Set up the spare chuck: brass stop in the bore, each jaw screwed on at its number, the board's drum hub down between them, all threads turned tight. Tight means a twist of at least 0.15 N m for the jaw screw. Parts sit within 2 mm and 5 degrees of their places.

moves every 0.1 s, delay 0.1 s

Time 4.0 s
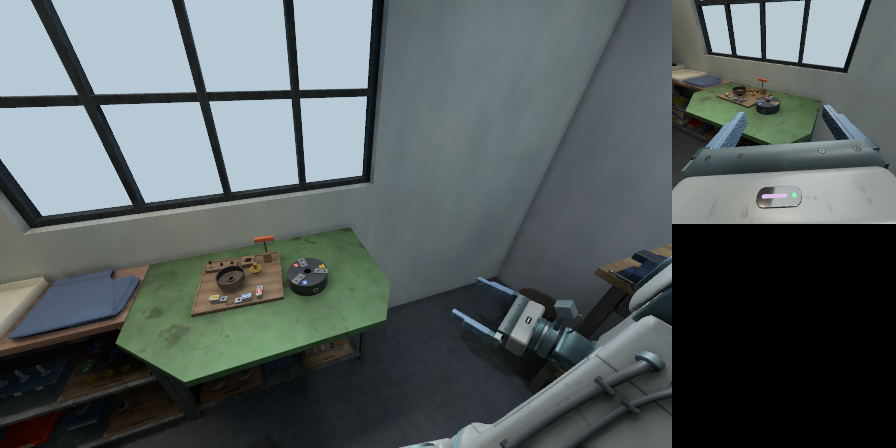C532 R575611348434507575574486566110e573534277

hold
B501500503
B502500510
B504500521
B506500533
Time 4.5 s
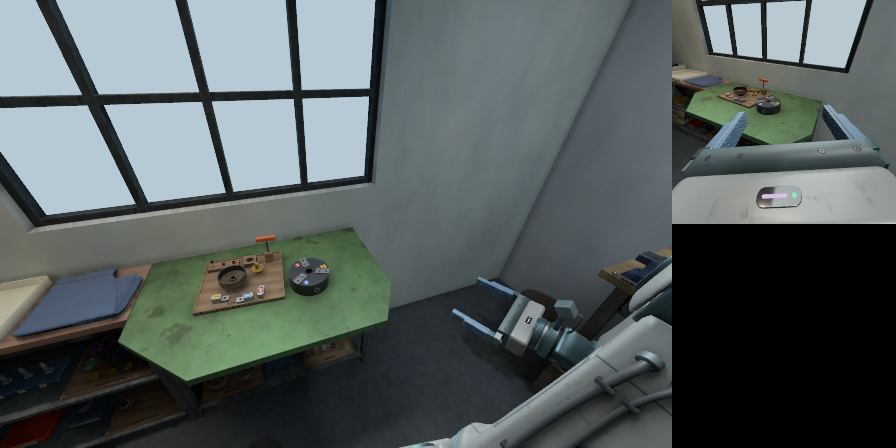C532 R576611348434507575574486566110e573534276

R499500501 B508500543
B510500552
B512501559
R499500500 B514501566
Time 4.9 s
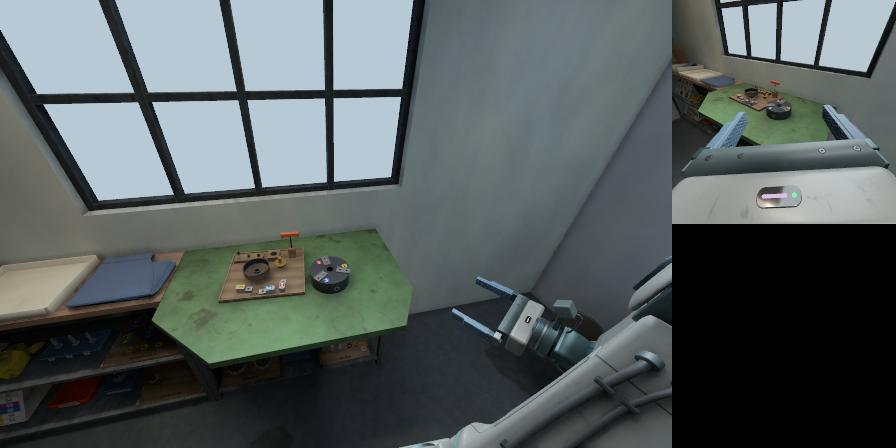C532 R575611348434507575574486566110e573534275

B515501573
B515501578
B516501582
B517501584
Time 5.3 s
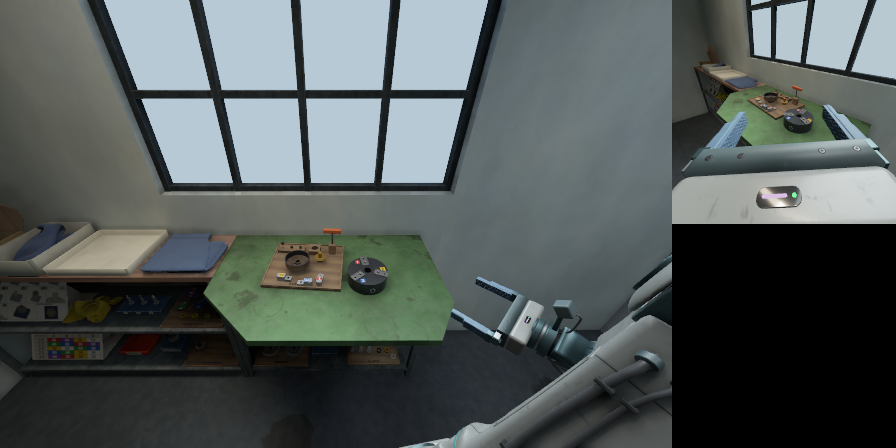C532 R575611348434507575573486566110e574534275

B517501586
B517502586
B517502584
B516501580
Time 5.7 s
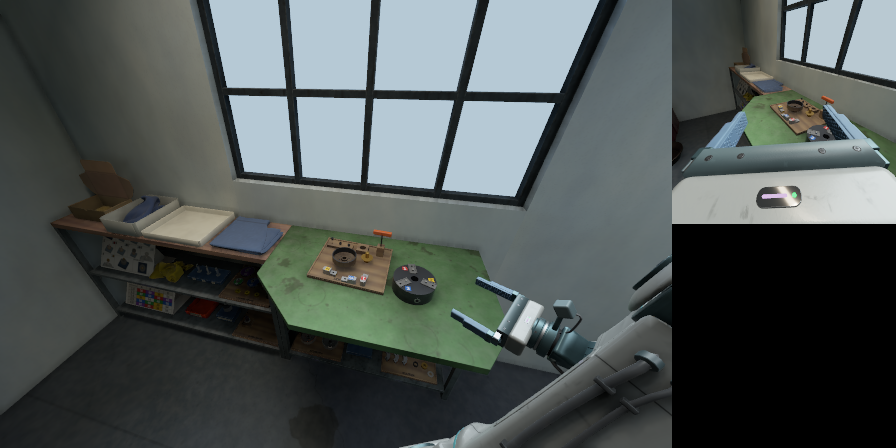C532 R575611348434507575573486566110e574534275

B515501575
B514501570
B513501564
B511501555
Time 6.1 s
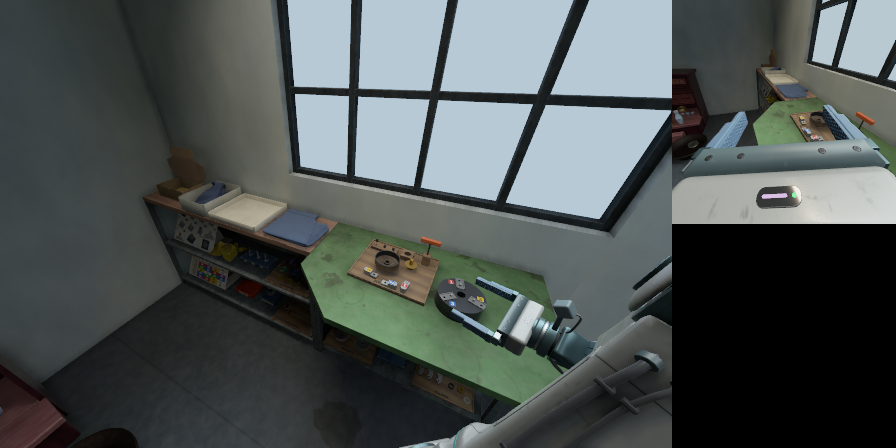C532 R575611348434507575573486566110e573534275

B510501546
B508501537
R501500500 B505501527
B503501516
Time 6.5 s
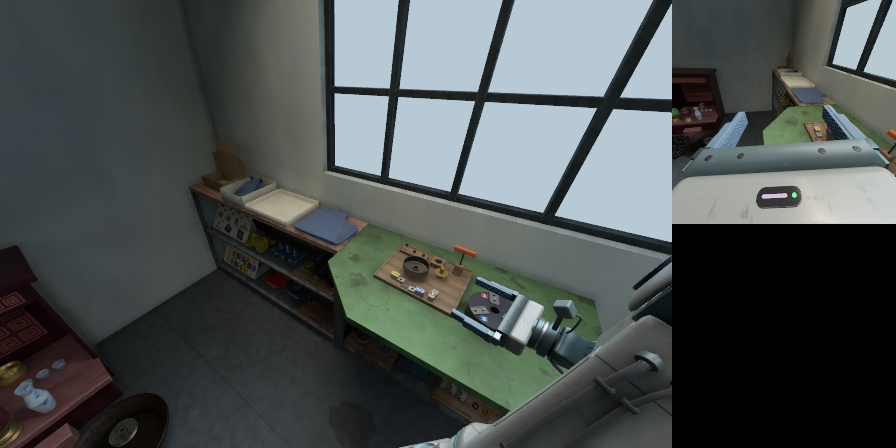C532 R575611348434507575574486566110e573534276

B502500505
B509500491
R500500500 B522500474
R501500501 B538499454
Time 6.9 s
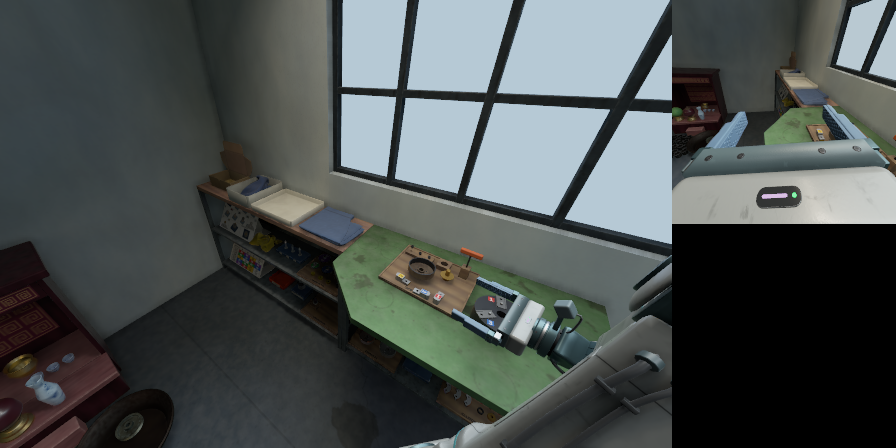C532 R575610349434507575574485566110e573534277

B550497438
R501501501 B558496429
B562496427
B562496428
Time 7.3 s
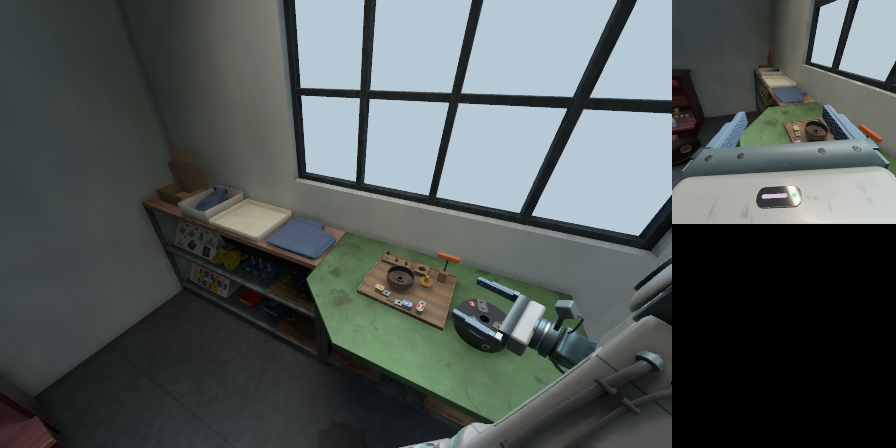C532 R576611348434507575574486566110e573534275

B558496432
B549497442
B536498458
B521499476
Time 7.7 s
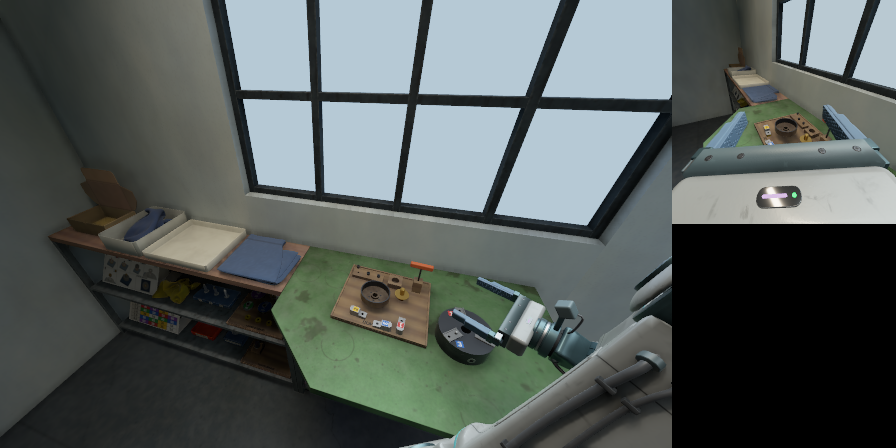C532 R576611348434507575574486566110e573534275

hold
R499499498
R499499499
hold
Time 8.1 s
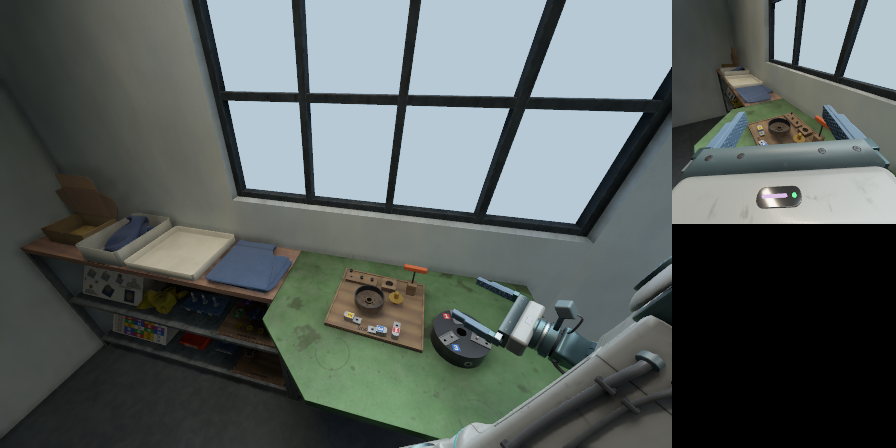C532 R575611348434507575573486566110e573534277

hold
hold
R497504508497501499500
R493510518494502497500
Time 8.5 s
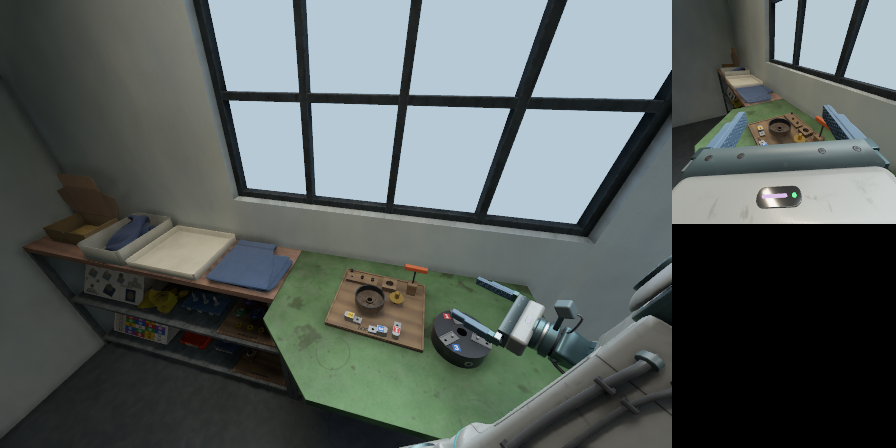C532 R575611348434507575574486566110e573534277

R488516531490503494500
R485521540487503493460
R483525546484504492460
R483527548483505491460
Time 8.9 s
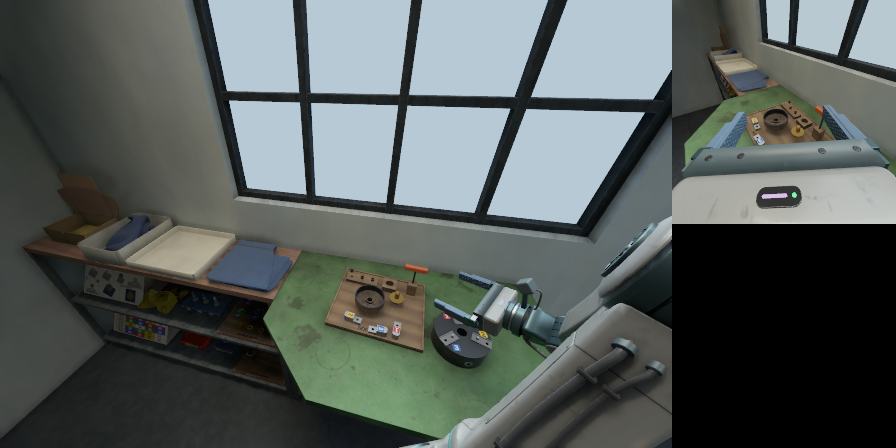C532 R570618362438524575575490566095e570533281

R482526549483505490460
R482526549483505490468
R483527549483506491500
R483528548483506491500
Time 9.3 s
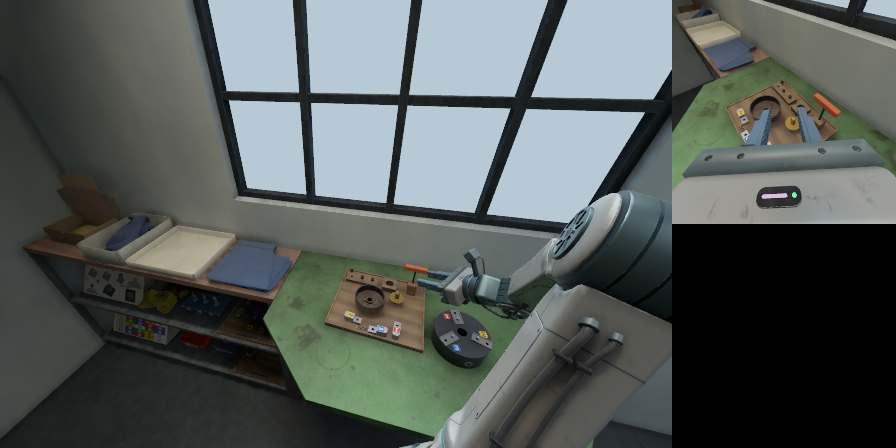C532 R563629382447549569578496563038e566533290

R484530545484505491500
R485531541485504492500
R490530530489504494500
R494527518493503496500e505513523
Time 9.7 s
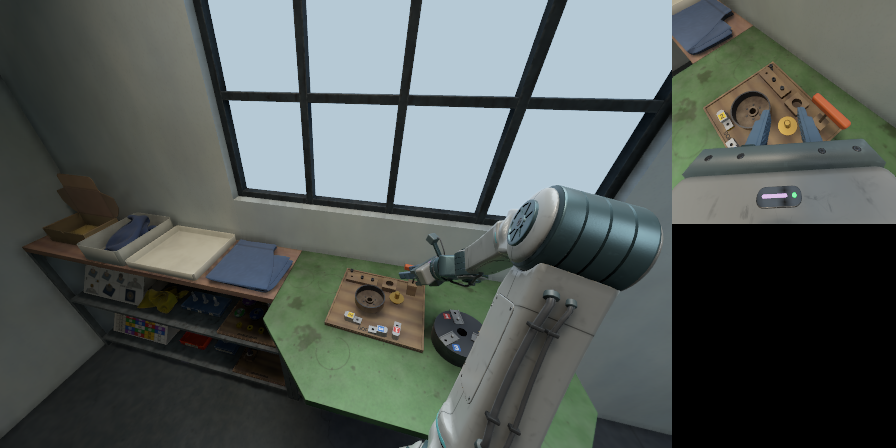C532 R556642400458569559581500558038e564538304

R498520507
R500513502
R500507500
R500504499
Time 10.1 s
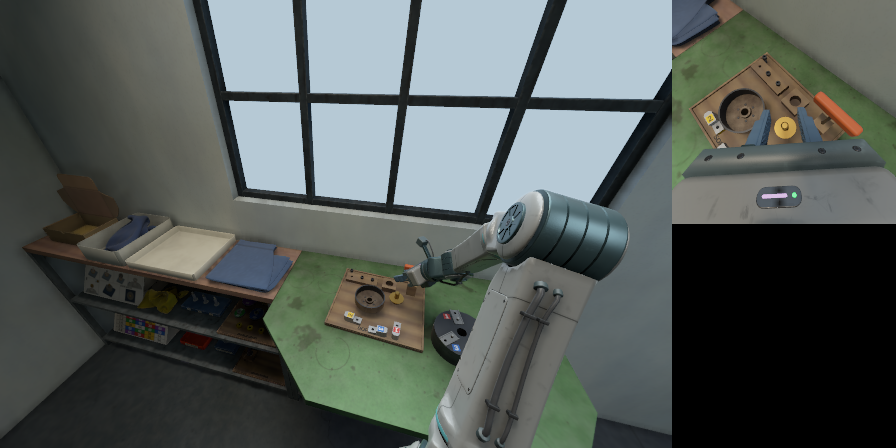C532 R555650403461572557582500557038e566542310

hold
R500501500
hold
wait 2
R500505500
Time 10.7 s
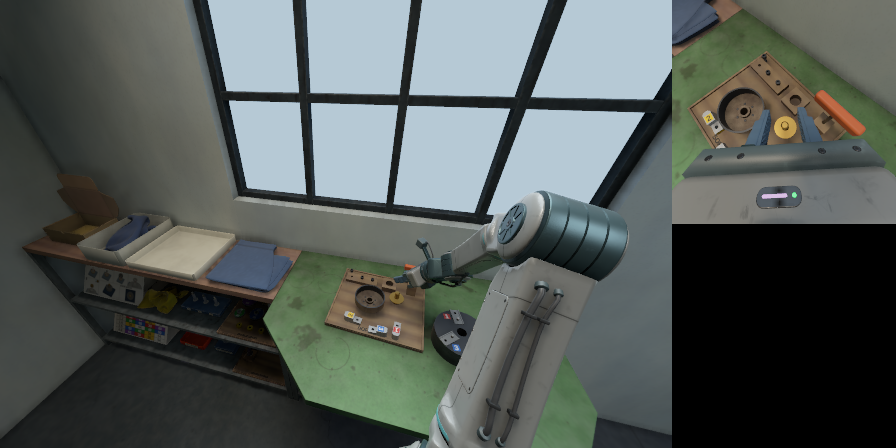C532 R555650403461572557582500557038e567543311

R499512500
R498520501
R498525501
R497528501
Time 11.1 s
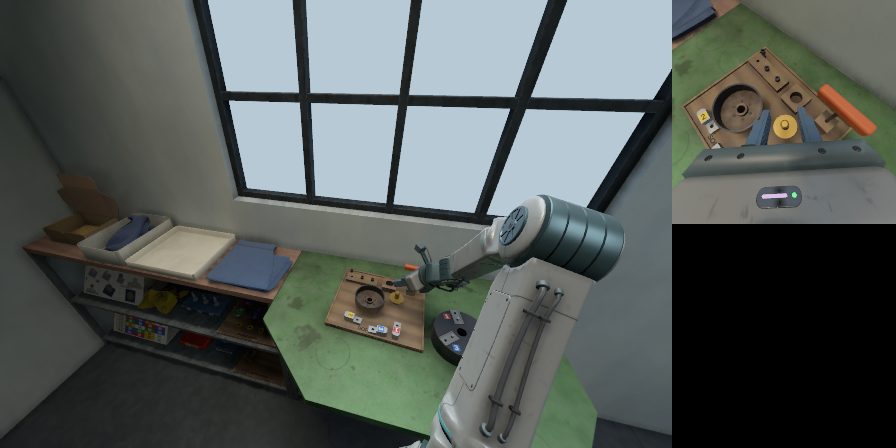C532 R555656403461572557582500557038e570545313

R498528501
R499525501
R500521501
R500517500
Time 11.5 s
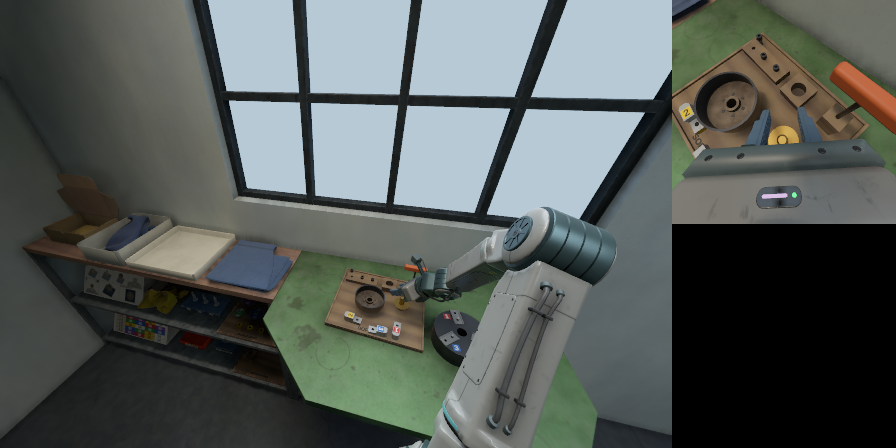C532 R554667403461572557582500557038e577552318

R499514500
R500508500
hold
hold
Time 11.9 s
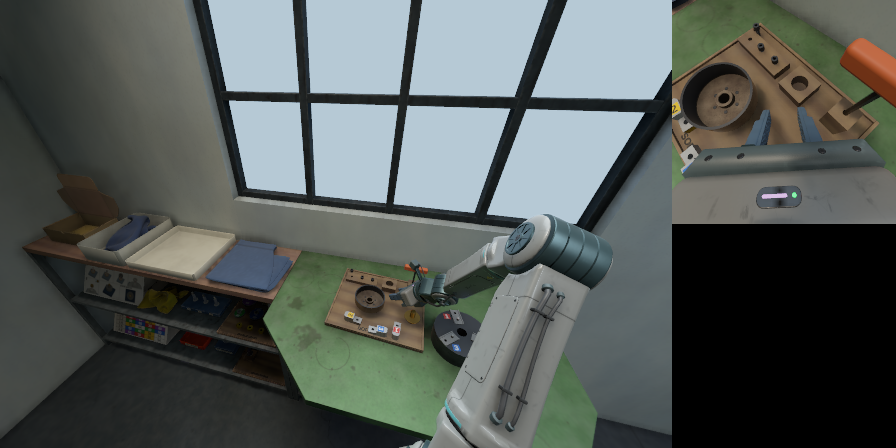C532 R554672403461572557582500557038e580557320

hold
R501493496
R504486490
R510481478499500499500
R514483466498500499500
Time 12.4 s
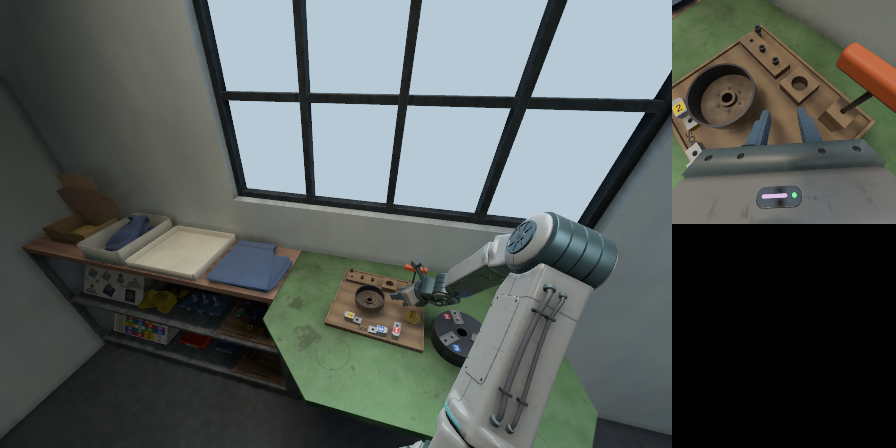C532 R555669402461572557582500557038e579554318

R517489459498500499500
R517497460498500499500
R512508474
R505516489
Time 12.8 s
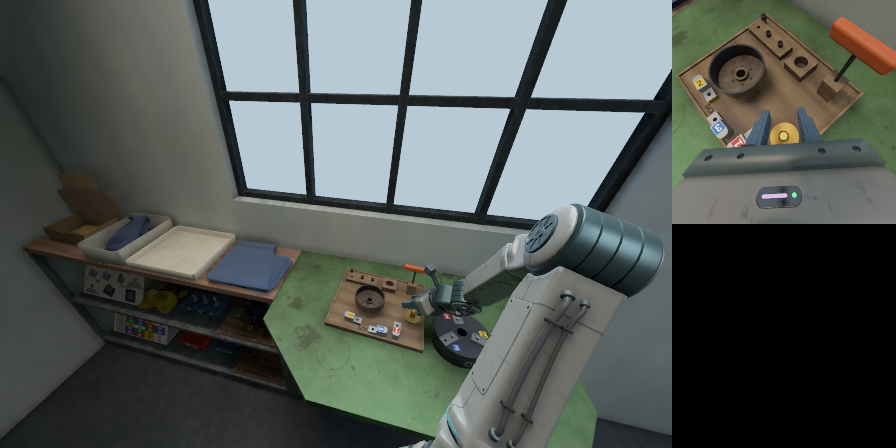C532 R561664387462574555583500556038e577546308

R501516498
R500510499e510508502
R500505500
R500504500
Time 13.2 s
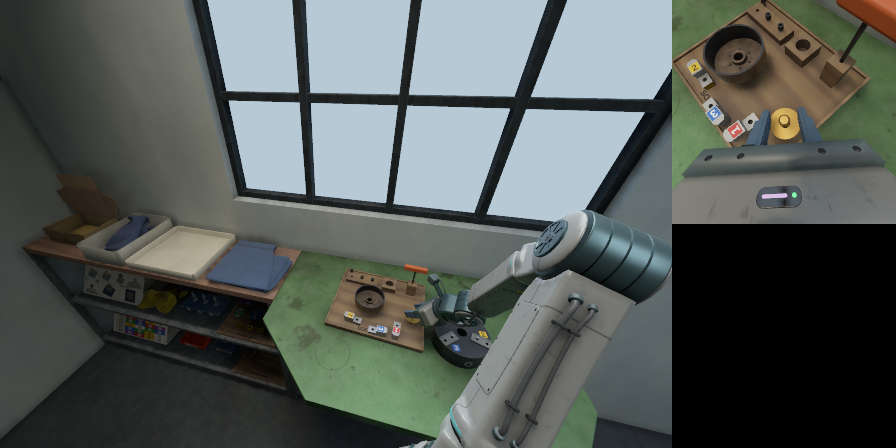C532 R563670383462575555582500557038e581549308

hold
hold
hold
R501503500
